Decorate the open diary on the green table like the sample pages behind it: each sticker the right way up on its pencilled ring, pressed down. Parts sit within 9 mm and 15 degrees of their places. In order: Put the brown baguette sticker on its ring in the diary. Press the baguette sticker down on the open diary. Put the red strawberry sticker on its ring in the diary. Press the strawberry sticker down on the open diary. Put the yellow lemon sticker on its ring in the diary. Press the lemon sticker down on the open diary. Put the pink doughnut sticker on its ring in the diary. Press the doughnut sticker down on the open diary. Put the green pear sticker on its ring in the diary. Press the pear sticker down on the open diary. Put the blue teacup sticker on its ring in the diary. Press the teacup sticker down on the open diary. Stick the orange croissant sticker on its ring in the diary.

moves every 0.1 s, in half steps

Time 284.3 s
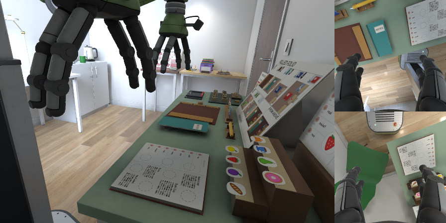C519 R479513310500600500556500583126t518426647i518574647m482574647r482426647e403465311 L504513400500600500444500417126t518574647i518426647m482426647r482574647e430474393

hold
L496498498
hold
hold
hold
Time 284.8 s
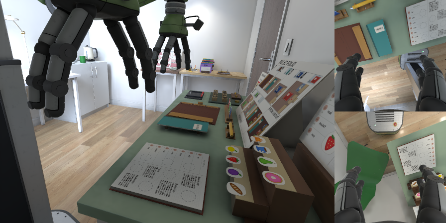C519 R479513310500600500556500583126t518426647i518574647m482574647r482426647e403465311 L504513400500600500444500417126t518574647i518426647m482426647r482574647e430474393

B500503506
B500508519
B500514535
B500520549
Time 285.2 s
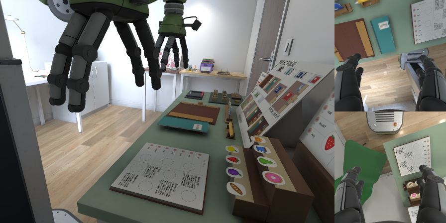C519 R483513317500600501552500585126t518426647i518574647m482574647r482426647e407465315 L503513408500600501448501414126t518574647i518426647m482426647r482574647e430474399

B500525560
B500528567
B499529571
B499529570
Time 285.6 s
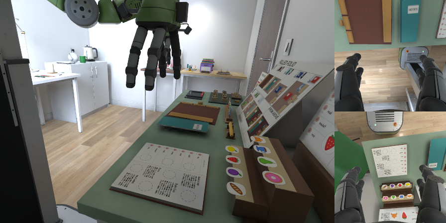C519 R496513350500600500534500594126t518426647i518574647m482574647r482426647e422465332 L498513443500600500466500406126t518574647i518426647m482426647r482574647e428474418

B499527565
B500523557
B500518545
B500512531
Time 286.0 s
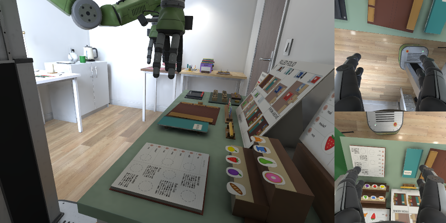C519 R501513380500600500517500598126t518426647i518574647m482574647r482426647e432465349 L487513472500600500483500402126t518574647i518426647m482426647r482574647e423474435

B500506515
hold
hold
hold
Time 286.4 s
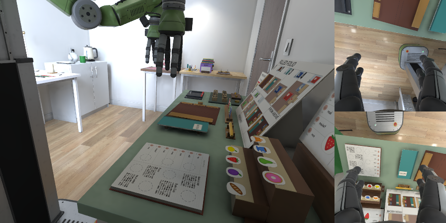C519 R502513384500600500515500599126t518426647i518574647m482574647r482426647e433465351 L485513476500600500485500401126t518574647i518426647m482426647r482574647e422474438

hold
hold
hold
hold
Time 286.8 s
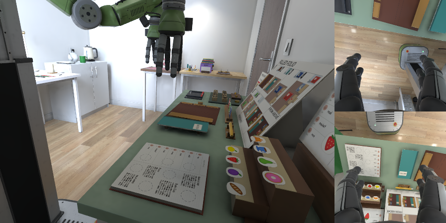C519 R502513384500600500515500599126t518426647i518574647m482574647r482426647e434465351 L485513476500600500485500401126t518574647i518426647m482426647r482574647e422474438

hold
hold
R504500494494492498500t500504500i500496500m500496500r500504500
R512502490486486497500t500509500i500491500m500491500r500509500
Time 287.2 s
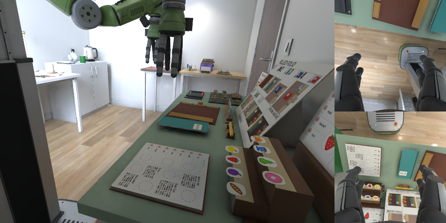C519 R502513384500600498513502599126t518427647i518573647m482573647r482427647e434465352 L485513476500600500485500401126t518574647i518426647m482426647r482574647e422474438

R515504483484482497500t500512500i500489500m500489500r500511500
R519506477484482497500t500510500i500489500m500489500r500511500
R517510469484482497500t500507500i500489500m500489500r500511500
R515514461484482495500t500505500i500489500m500489500r500511500
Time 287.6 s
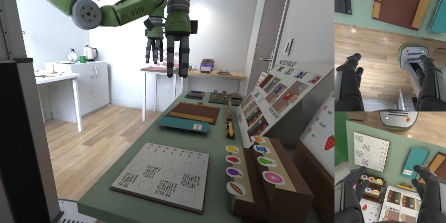C519 R507515379503599486499514599102t518441647i518559647m482559647r482441647e436464353 L485513476500600500485500401126t518574647i518426647m482426647r482574647e422474438

R510518458484484495500t500505500i500489500m500489500r500511500
R506518458484484497500t500506500i500489500m500489500r500511500
R504518458484482497500t500507500i500489500m500489500r500511500
R504520460484482495500t500508500i500489500m500489500r500511500
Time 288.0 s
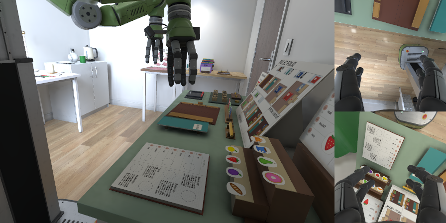C519 R509519370509597475487526596082t518448647i518545647m482545647r482455647e434466352 L485513476500600500485500401126t518574647i518426647m482426647r482574647e422474438

R504520460484482495500t500509500i500489500m500489500r500511500
R502520460484482497500t500509500i500488500m500488500r500512500
R500518458482484497500t500509500i500488500m500488500r500512500
R500520458482484495500t500509500i500487500m500487500r500513500
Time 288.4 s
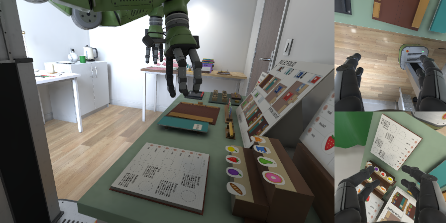C519 R511523361515592465476538589057t518459647i518532647m482532647r482468647e431469350 L485513476500600500485500401126t518574647i518426647m482426647r482574647e422474438

R500520460484482495500t500512500i500487500m500487500r500513500
R500520460484482497500t500512500i500487500m500487500r500513500
R500522460484484497500t500513499i500494499m500494499r500506499
R500522460484482495500t500513499i500494499m500494499r500506499
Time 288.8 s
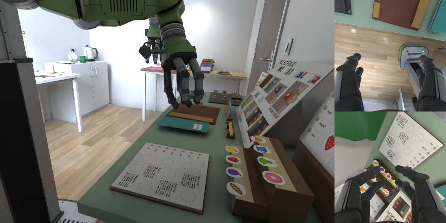C519 R511528352523587456466549580028t518473647i518518647m482518647r482482647e427472347 L485513476500600500485500401126t518574647i518426647m482426647r482574647e422474438

R498522460484482495500i500498499m500498499r500502499
R498522460484484497500t500505498i500489496m500489496r500512496
R500522460484484497500t500501500i500499500m500499500r500501500e477512487
R500524460484482495500i500499500m500499500r500501500e475512487
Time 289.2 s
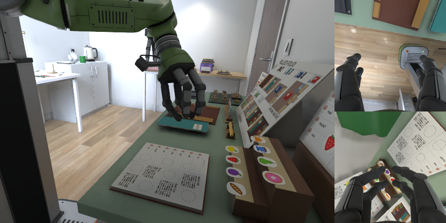C519 R512533343531581450458559569013t518482645i518511645m482511645r482490645e422476345 L485513476500600500485500401126t518574647i518426647m482426647r482574647e422474438

R501524462484482495500t500510497i500489496m500489496r500510496e475514487
R501524462484482497500t500500501i500502501m500502501r500498501e477516487
R501524462484482497500t500500501i500500501m500500501r500500501e477514487
R503526462484482495500t500506498i500492497m500491497r500509497
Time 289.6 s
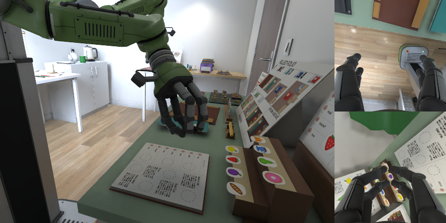C519 R513538335540573445451568555010t518485646i518510645m482510645r482490645e417479342 L485513476500600500485500401126t518574647i518426647m482426647r482574647e422474438

R503526462484482495500t500501500i500504501m500504501r500496501
R503526464484484495500t500499501i500506502
R505526466484484495500t500496502
R507528466484482497500
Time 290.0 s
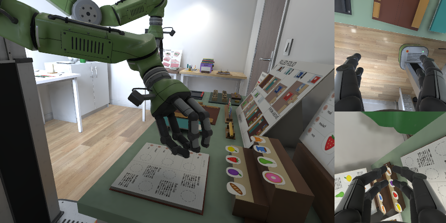C519 R515544327550565443447575539011t518486646i518513646m482513646r482487646e413482339 L485513476500600500485500401126t518574647i518426647m482426647r482574647e422474438

R507530468484482497500
R509530470484482495500
R511528474484482495500
R511524480484484497500
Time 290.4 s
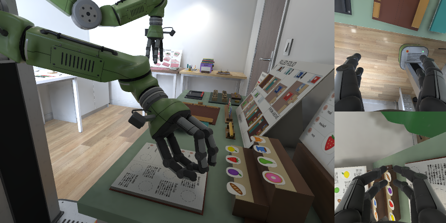C519 R517550321559556443445580522013t518485646i518514647m482514646r482486646e411486338 L485513476500600500485500401126t518574647i518426647m482426647r482574647e422474438

R509520486490490498500
R510516492
R506512494
R504506496
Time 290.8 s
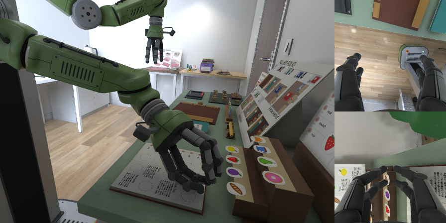C519 R520554318562553443445582516013t518485646i518514647m482514646r482486646e413488338 L485513476500600500485500401126t518574647i518426647m482426647r482574647e422474438

hold
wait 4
R498498500
hold
hold
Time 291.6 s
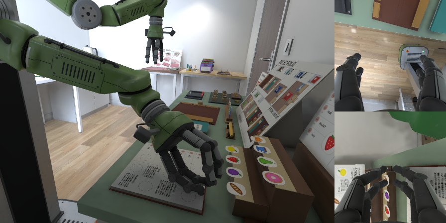C519 R520555318562554443445582516013t518485646i518514647m482514646r482486646e413488338 L485513476500600500485500401126t518574647i518426647m482426647r482574647e422474438

R512506498
R528514495
R530512493
R524510493
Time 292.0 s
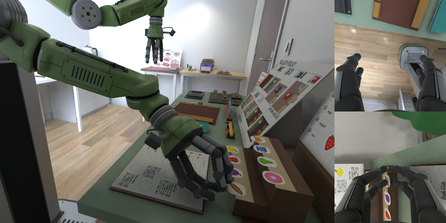C519 R525557317562553443445582516013t518485646i518514647m482514646r482486646e419488339 L485513476500600500485500401126t518574647i518426647m482426647r482574647e422474438

R516506493
R508502496
hold
hold
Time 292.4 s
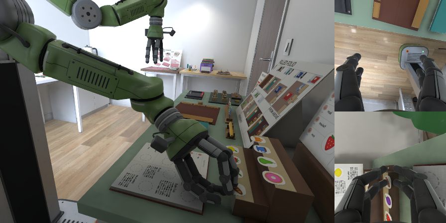C519 R527558317562553443445582516013t518485646i518514647m482514646r482486646e422488339 L485513476500600500485500401126t518574647i518426647m482426647r482574647e422474438

hold
hold
R502498498t500502500i500497500m500498500r500502500
R504496498t500504500i500495500m500496500r500504500
R502494500t500504500i500495500
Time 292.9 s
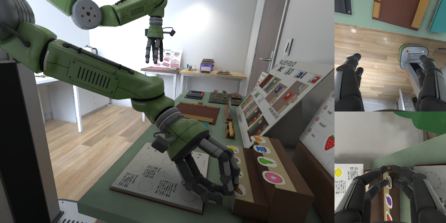C519 R528558316562554443445582516009t518487646i518512647m482513646r482487646e422488339 L485513476500600500485500401126t518574647i518426647m482426647r482574647e422474438

R500494500t500504500i500494499m500496500r500504500
R500492498t500504500i500494499m500501500r500504500
R500492498t500504500i500495500r500504500
R500490498t500504500r500504500
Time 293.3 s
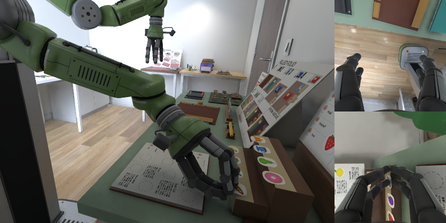C519 R528556316562554443445582516000t518492647i518506646m482512646r482492646e422488339 L485513476500600500485500401126t518574647i518426647m482426647r482574647e422474438

R498488500t500501500i500499500m500499500r500501500
R496482500502500502500t500504498i500494497m500493498r500505498
R490476502502500508500
R474476511505500516500
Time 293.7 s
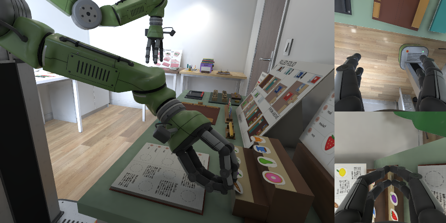C519 R528553317561556443442580517000t518493646i518506646m482509646r482495646e420486339 L485513476500600500485500401126t518574647i518426647m482426647r482574647e422474438

R455482526507500522500
R440490544507500524500i500495498
R434494559507500524500
R435502571507500524500
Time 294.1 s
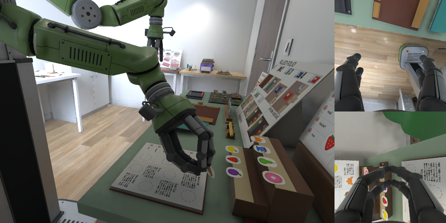C519 R516551326551568447430568520000t518493646i518505646m482509646r482495646e414482339 L485513476500600500485500401126t518574647i518426647m482426647r482574647e422474438

R439508574507500526500
R447514570507500526500e509484514
R454520562507502526500t500503499i500496498e517486515
R464526547507502526500e523488515
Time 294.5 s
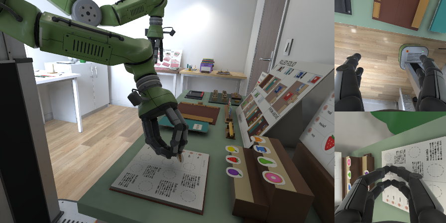C519 R504554341537578450419554523000t518493646i518505646m482509646r482495646e414480342 L485513476500600500485500401126t518574647i518426647m482426647r482574647e422474438

R473526533509500526500
R485520519509500526500
R490516506507500524500
R496506502505500514500
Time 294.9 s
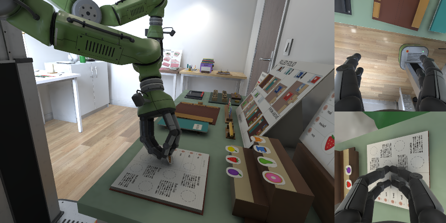C519 R500558346524586454411538526000t518493647i518506646m482509646r482495646e420478345 L485513476500600500485500401126t518574647i518426647m482426647r482574647e422474438

Rr500503499
R498498498t500502498
hold
R498500498
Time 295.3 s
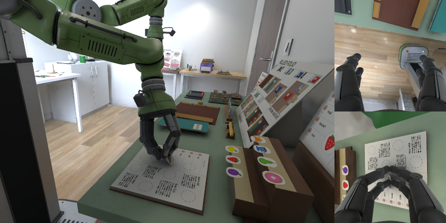C519 R500559346520587455410534526000t518493646i518505646m482509646r482495646e421478345 L485513476500600500485500401126t518574647i518426647m482426647r482574647e422474438

hold
R500502498t500503499
hold
hold
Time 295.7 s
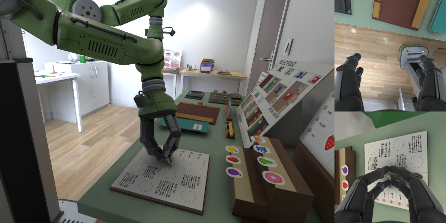C519 R500559346520587455410534526000t518492646i518505646m482509646r482495646e421478345 L485513476500600500485500401126t518574647i518426647m482426647r482574647e422474438

hold
hold
hold
R498500498
hold
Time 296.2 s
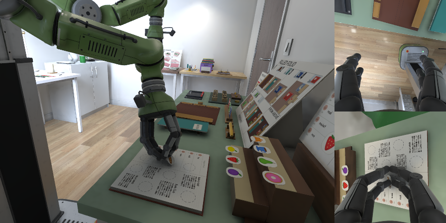C519 R500559346520587455410534526000t518493646i518505646m482509646r482495646e421478345 L485513476500600500485500401126t518574647i518426647m482426647r482574647e422474438

R498502498502500506500t500502499i500498499m500497499r500502499
R496508498507500520500t500497500i500503500m500501500r500497500
R496512498509500534500t500491500i500511500m500506500r500491500
R498514498511500538500t500489501i500513501m500507500r500489501
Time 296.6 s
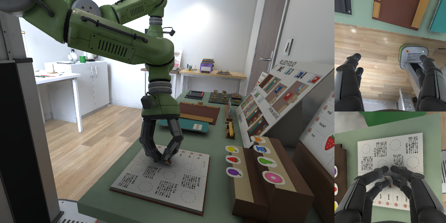C519 R499561346508591459406521527003t518489646i518508646m482513647r482491646e427476346 L485513476500600500485500401126t518574647i518426647m482426647r482574647e422474438

R500512498511502538500m500506500r500490501
R500510498509500536500m500505500r500492501e570486509
R498508500509500530500t500499500i500502500m500507501r500497500e558492506
R492510500507500520500e536502503 Le502500500
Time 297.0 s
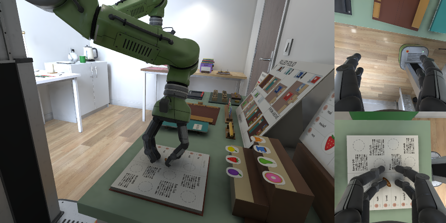C519 R500562346484593467404493528022t518481647i518519647m482519646r482484645e441473347 L485513476500600500485500401126t518574647i518426647m482426647r482574647e422474438

R490512498502500512500m500502501r500497503
Rt500501500i500499500m500499501r500497503
Rm500498500
Rr500496503
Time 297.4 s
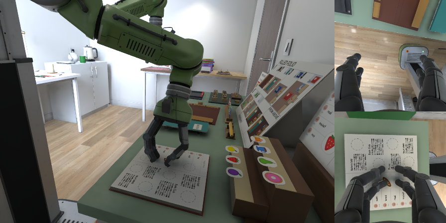C519 R499562346481593467405491528020t518482647i518518647m482519647r482487644e444472348 L485513476500600500485500401126t518574647i518426647m482426647r482574647e422474438

Rr500494504
Rr500491505
Rr500490505
R492508496498500496500t500503500i500497500m500496500r500496504
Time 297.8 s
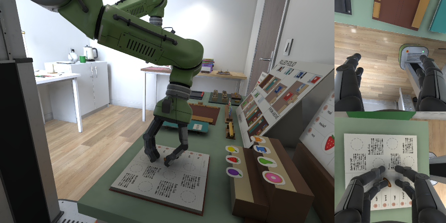C519 R499562346481593468405490528020t518482647i518518647m482518646r482487644e444472348 L485513476500600500485500401126t518574647i518426647m482426647r482574647e423474438

R490498498493500482500t500505498i500492497m500493498r500502500
R494482498489500470500t500513495i500481492m500482493r500513495
R510468496487500464500t500519491i500472486m500473487r500525487
R528462495489500462500t500513494i500481491m500481491r500518491
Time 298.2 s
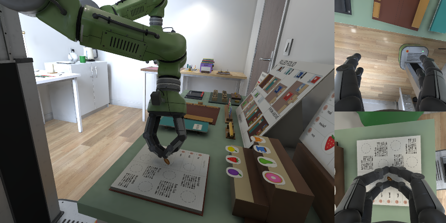C519 R501558346502592461405514528000t518493643i518503641m482506642r482495642e432475346 L485513476500600500485500401126t518574647i518426647m482426647r482574647e422474438

R544470494489500462500t500493503i500511505m500509504r500491504
R558478494489500462500t500492503r500490504
R566488493489500462500t500493503m500509504
R566496491489500462500r500495502
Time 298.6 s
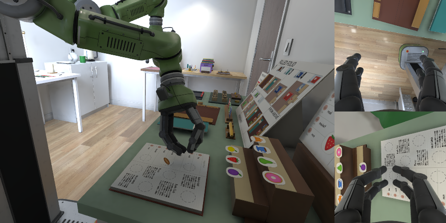C519 R515554344526584453413541526013t518485646i518514646m482514646r482486646e429478347 L485513476500600500485500401126t518574647i518426647m482426647r482574647e423474438

R564504490489498462500
R562508490489498462500t500501500m500499500
R556512488491500462500t500501500m500499500
R546514488491500462500r500501500
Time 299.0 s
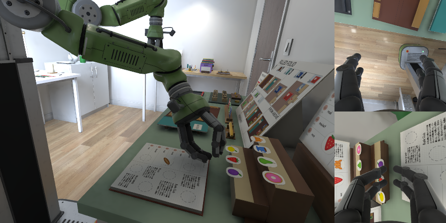C519 R529556342547570447427565522013t518486646i518514646m482514647r482485647e432482348 L485513476500600500485500401126t518574647i518426647m482426647r482574647e422474438

R536516491489498462500
R526514493491498464500
R514510493493498472500
R508506496495498484500
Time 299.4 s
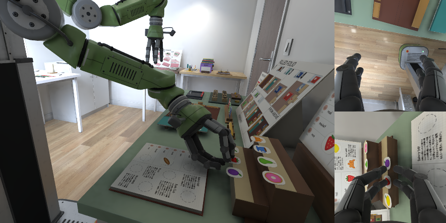C519 R534558341561555443443581516013t518486646i518514646m482514647r482486647e433487349 L485513476500600500485500401126t518574647i518426647m482426647r482574647e422474438

R502502498498500492500
hold
hold
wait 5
R498496498t500504500i500496500m500495500r500505500
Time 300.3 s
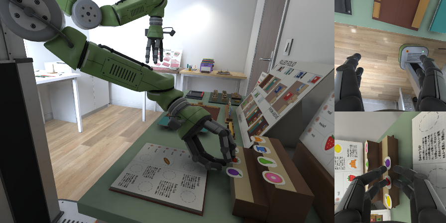C519 R535558340563553443445582516013t518486646i518514646m482514647r482486647e434487350 L485513476500600500485500401126t518574647i518426647m482426647r482574647e422474438

R498494498t500505500
R500492498t500505500i500495500m500495500r500505500
Rt500505500i500495500m500494500r500505500
R500492498t500505500i500495500m500500499r500505500
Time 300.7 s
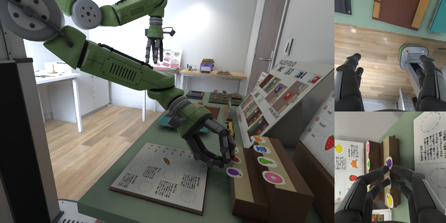C519 R535557340563553443445582516002t518492646i518510646m482509647r482491647e433487350 L485513476500600500485500401126t518574647i518426647m482426647r482574647e422474438

R500492498t500504500i500495500m500501500r500505500
R500490498t500501499i500498499m500496498r500503498
R498488500t500504497i500493496m500490496r500507496
R496480500502500504500t500502498i500496497m500492497r500504497
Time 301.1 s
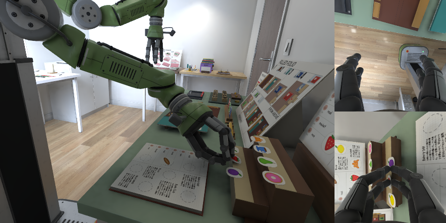C519 R535555340563553443445582516000t518494646i518507646m482508646r482494646e433487349 L485513476500600500485500401126t518574647i518426647m482426647r482574647e422474438

R490476500502500508500i500497498m500494498
R472480505505500514500i500497499
R450484510505500518500
R429488515505500520500
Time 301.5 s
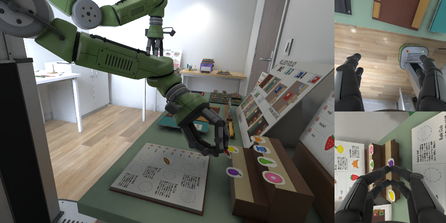C519 R530551342557561445437576518000t518494646i518507646m482506646r482493646e427486347 L485513476500600500485500401126t518574647i518426647m482426647r482574647e422474438

R415492515507500522500r500505498
R407496516507502522500
R405500516505502522500
R404506514505502522500
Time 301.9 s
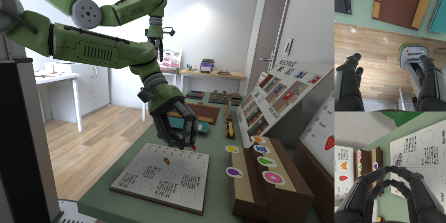C519 R510551346547571448426564521000t518494646i518507646m482506646r482493646e415485343 L485513476500600500485500401126t518574647i518426647m482426647r482574647e422474438

R406512512507502522500
R414518511507500522500
R426520509505500522500e475488487
R442524506505502522500
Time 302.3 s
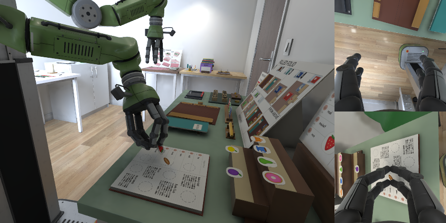C519 R492554349535580451417551524000t518494646i518507646m482506646r482493646e407483340 L485513476500600500485500401126t518574647i518426647m482426647r482574647e422474438

R458524506507502522500
R476522503507502522500
R488514500507500520500
R496506500504500512500
